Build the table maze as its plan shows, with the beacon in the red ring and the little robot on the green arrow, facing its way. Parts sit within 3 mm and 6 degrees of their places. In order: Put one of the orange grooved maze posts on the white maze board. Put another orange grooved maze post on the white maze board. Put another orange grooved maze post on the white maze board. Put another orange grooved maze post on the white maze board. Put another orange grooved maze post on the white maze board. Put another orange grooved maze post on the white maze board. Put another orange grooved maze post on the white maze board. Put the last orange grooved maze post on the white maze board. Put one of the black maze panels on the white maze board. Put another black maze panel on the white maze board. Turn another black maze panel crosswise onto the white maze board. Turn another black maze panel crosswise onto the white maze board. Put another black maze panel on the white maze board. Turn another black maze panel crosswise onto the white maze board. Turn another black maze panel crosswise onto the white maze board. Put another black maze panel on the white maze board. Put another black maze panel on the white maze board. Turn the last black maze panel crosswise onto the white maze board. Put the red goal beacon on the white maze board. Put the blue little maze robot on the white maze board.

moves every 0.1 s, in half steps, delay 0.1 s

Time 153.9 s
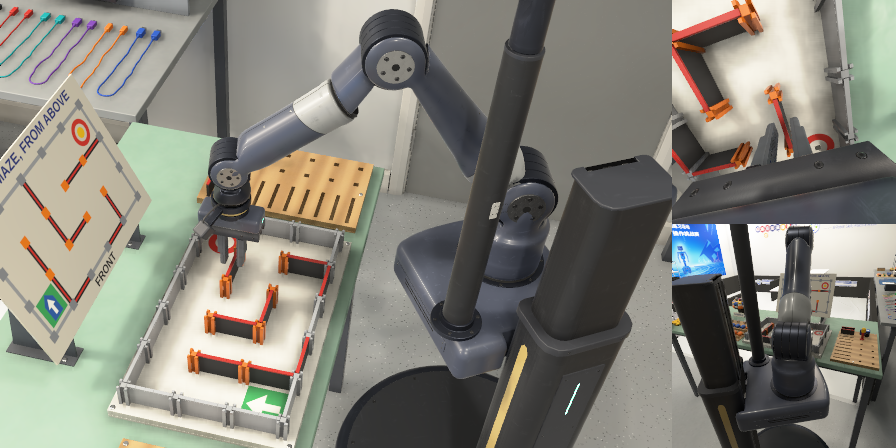C543 R470778518499600500402499520021e534664521

R493470560
R490484584
R491494595
R489498600
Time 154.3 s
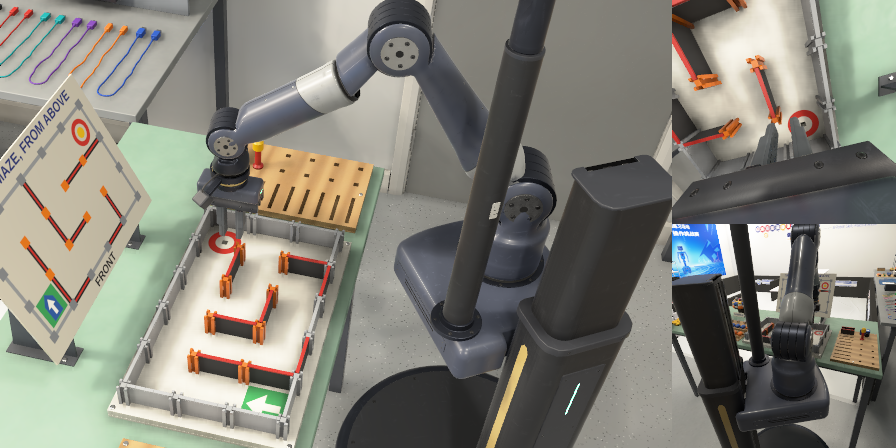C543 R468774532499600499402500520021e535663526

R491500599
R489500600
R489498600
R491498599
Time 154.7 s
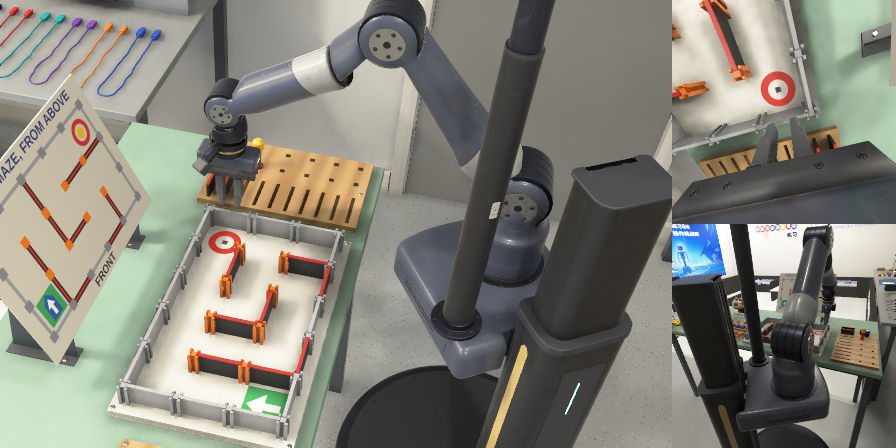C543 R465774554500600499402500520021e533666537

R490500598
R489504596
R491510591
R493520573
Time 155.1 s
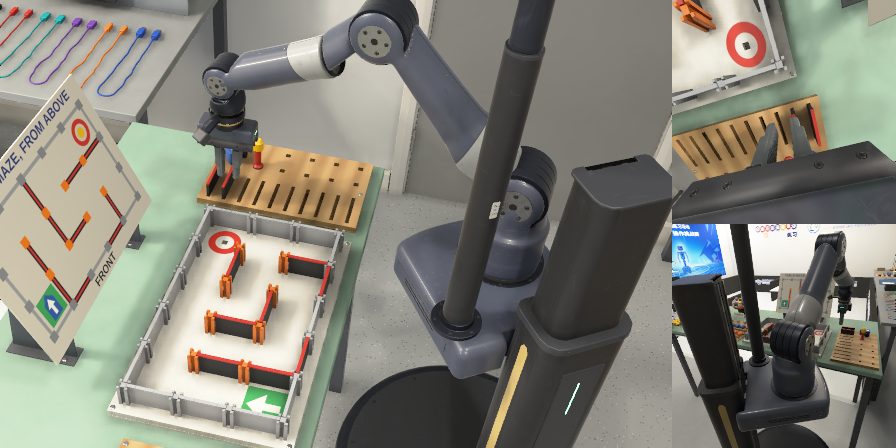C543 R462775578500600499402500520021e530673550

R496530545
R500526521
R501512506503502501500
hold
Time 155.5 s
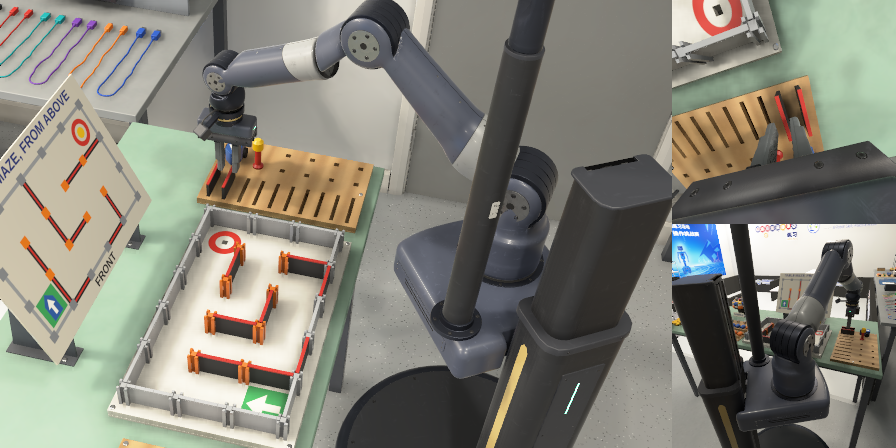C543 R462780584500600500402500520021e528678554

hold
hold
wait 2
R502496499
hold
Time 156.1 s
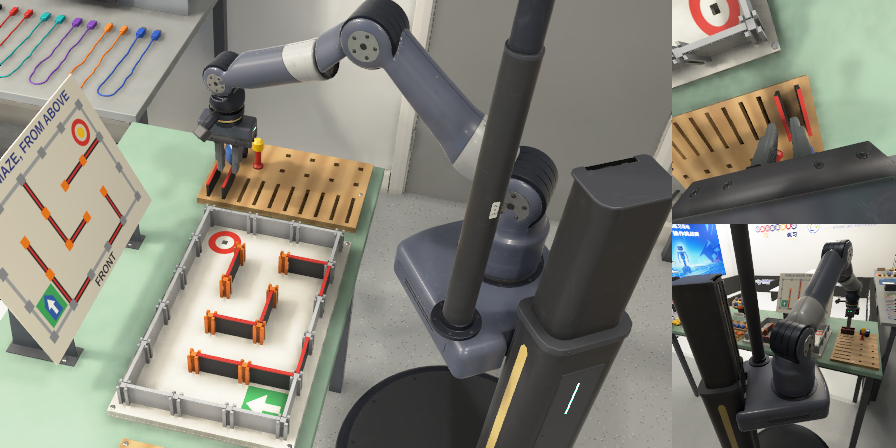C543 R462780584500600500402499521021e528678554

hold
hold
R504520498
R503540496
R501538497
